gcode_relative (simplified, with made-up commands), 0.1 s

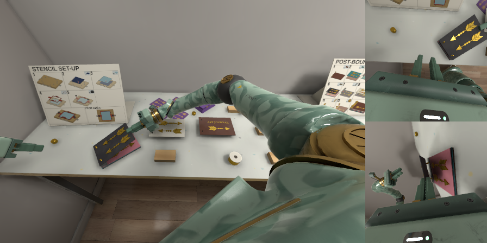R 567 -59 74, 16 95 -28, 1 -28 -96, 1. L 583 222 170, 34 -33 -88, -70 -71 0, 19. Base. Head -34 47. Camera 127 -45 537, 56 -38 -73, -57 -83 0

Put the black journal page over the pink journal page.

T1 G91 G1 X-0.3 Y1.5 Z1.9 A-1.6 B-0.1 C-0.1 S0.0
